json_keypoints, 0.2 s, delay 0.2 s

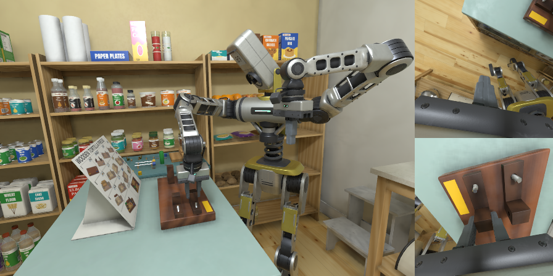R 489 -118 73, -17 -20 -97, 78 -63 0, 30. L 380 200 288, 0 0 -100, -48 -88 0, 0. Base. Camera 1051 383 439, -78 -59 -20, -59 80 -4
{"right": {"points": [509.2, -94.0, 189.0, 470.0, -102.3, 73.2, 508.5, -133.6, 73.1]}, "left": {"points": [379.9, 199.9, 407.7, 375.2, 191.4, 287.7, 384.7, 209.0, 287.7]}, "base": [0.0, 0.0, 0.000]}

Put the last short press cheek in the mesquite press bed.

{"right": {"points": [509.0, -94.1, 186.9, 481.4, -111.5, 71.0, 497.0, -124.2, 70.9]}, "left": {"points": [379.9, 199.8, 407.7, 375.2, 191.3, 287.6, 384.7, 208.9, 287.7]}}
